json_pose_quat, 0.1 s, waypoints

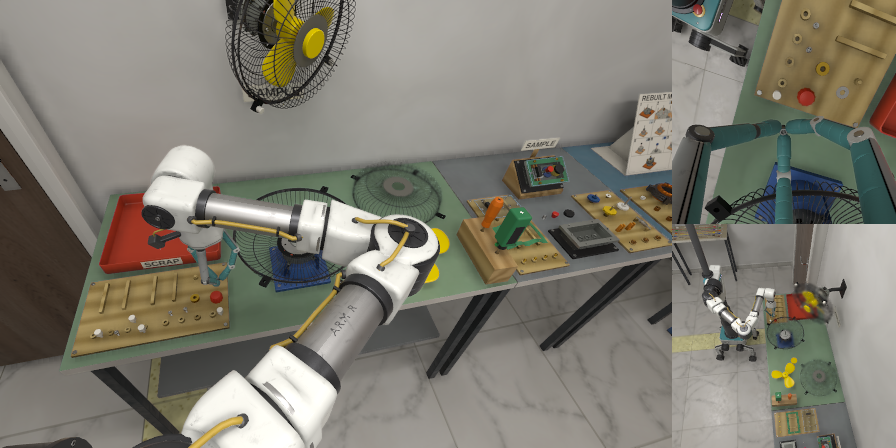R 486 -128 936, 0 0 -100, 100 -4 0, 5, tips 0 -10 199, 8 4 200, -7 4 200. Base. Camera 9 -314 1601, 69 -10 -72, -9 -99 6
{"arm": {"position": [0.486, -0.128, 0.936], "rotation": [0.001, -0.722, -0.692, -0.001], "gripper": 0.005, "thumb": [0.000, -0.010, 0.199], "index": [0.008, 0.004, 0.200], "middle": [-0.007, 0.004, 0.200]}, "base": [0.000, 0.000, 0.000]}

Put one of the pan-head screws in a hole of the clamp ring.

{"arm": {"position": [0.504, -0.158, 0.973], "rotation": [0.001, -0.704, -0.710, 0.002], "gripper": 0.000, "thumb": [0.000, -0.007, 0.200], "index": [0.003, 0.002, 0.198], "middle": [-0.003, 0.002, 0.198]}}
